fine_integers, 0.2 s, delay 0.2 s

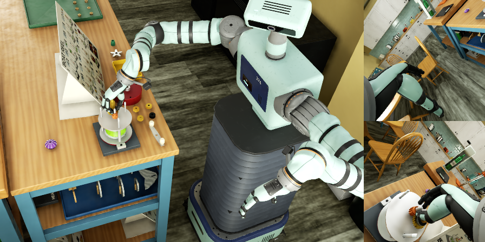R 588 -122 148, 0 0 -100, 99 13 0, 12, tips 12 26 104, 20 50 105, 5 51 105. L 357 448 248, 0 0 -100, -100 0 0, 81, tips 13 10 103, 18 -89 104, 3 -90 105. Base. Camera 841 877 1188, -32 -61 -73, -92 39 8
58754,-12247,14828,20767,23565,-5,1190,1155,2593,10386,2016,5032,10458,463,5055,10464,35661,44807,24840,22206,-22187,-6,8060,1269,1032,10331,1783,-8902,10427,343,-8951,10525,0,0,0

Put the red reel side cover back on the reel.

56683,-15947,21709,20751,23613,-36,3084,1241,1688,10458,2015,6168,10524,563,6231,10517,35595,44867,24831,22212,-22192,-8,8060,1269,1032,10331,1783,-8902,10426,343,-8951,10525,-2,8,0
